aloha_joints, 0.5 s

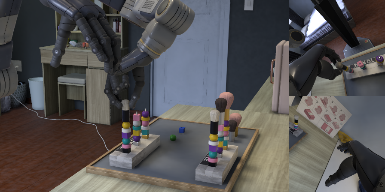R joints 0 28 12 119 2 -111 -12, 460 -245 1098, 0 0 -100, 100 0 0, 96, tips 15 -12 123, 21 106 124, 4 106 125, -13 107 122, -28 104 102. L joints 7 64 -77 58 94 -104 -116, 417 17 966, 0 0 -100, 98 20 0, 14, tips 15 -33 124, 24 -63 125, 7 -61 125, -10 -43 56, -22 -42 51. Torso joints 698. Base. Camera 822 -856 1198, -37 90 -22, 92 38 1
[0.123, 1.118, -1.345, 1.010, 1.641, -1.819, -2.030, 0.14, 0.015, -0.033, 0.124, 0.024, -0.063, 0.125, 0.007, -0.061, 0.125, -0.010, -0.043, 0.056, -0.022, -0.042, 0.051, -0.003, 0.492, 0.217, 2.084, 0.032, -1.932, -0.202, 1.00, 0.015, -0.012, 0.123, 0.021, 0.106, 0.124, 0.004, 0.106, 0.125, -0.013, 0.107, 0.122, -0.028, 0.104, 0.102, 0.698, 0.000, 0.000, 0.000]

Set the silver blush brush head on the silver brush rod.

[0.394, 0.990, -1.326, 1.293, 1.581, -1.533, -1.459, 0.25, 0.015, -0.028, 0.125, 0.024, -0.067, 0.126, 0.007, -0.066, 0.125, -0.010, -0.043, 0.056, -0.022, -0.042, 0.051, -0.003, 0.491, 0.217, 2.086, 0.033, -1.933, -0.202, 1.00, 0.015, -0.012, 0.123, 0.021, 0.106, 0.124, 0.004, 0.106, 0.125, -0.013, 0.107, 0.122, -0.028, 0.104, 0.102, 0.698, 0.000, 0.000, 0.000]
